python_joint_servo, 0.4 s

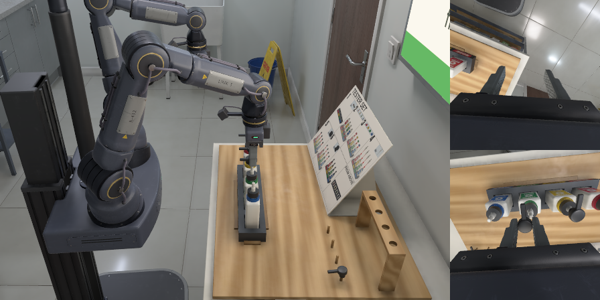R joints -39 31 -25 92 -7 65 26, 462 -101 225, 0 0 -100, 10 99 0, 24. L joints -9 -8 -15 108 -22 78 12, 320 329 295, 0 0 -100, -23 97 0, 67. Torso joints 538. Base. Camera 292 -1119 907, 7 84 -53, 100 -9 0
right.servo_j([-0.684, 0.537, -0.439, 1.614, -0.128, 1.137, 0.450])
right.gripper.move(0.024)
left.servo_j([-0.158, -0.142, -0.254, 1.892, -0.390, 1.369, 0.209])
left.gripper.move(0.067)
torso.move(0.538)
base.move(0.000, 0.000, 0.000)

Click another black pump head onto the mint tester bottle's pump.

right.servo_j([-0.691, 0.556, -0.429, 1.611, -0.116, 1.123, 0.466])
right.gripper.move(0.011)
